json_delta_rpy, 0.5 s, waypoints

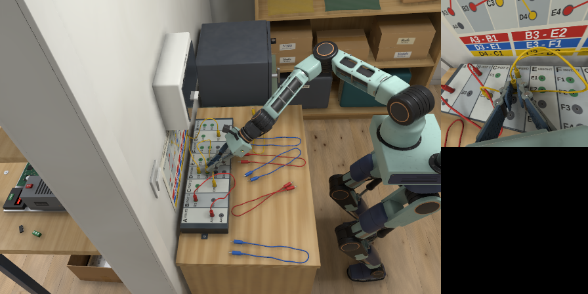R 720 41 838, 74 27 -61, 36 -93 2, 12. Base. Camera 506 942 2005, 12 -65 -75, -99 -7 -10

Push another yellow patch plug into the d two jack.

{"arm": {"position": {"x": -2.4, "y": -2.3, "z": -14.2}, "rotation": {"roll": -0.3, "pitch": 0.8, "yaw": -0.2}, "grip": 0.00}, "base": {"forward": 0.0, "left": 0.1, "turn_left": 0.0}}
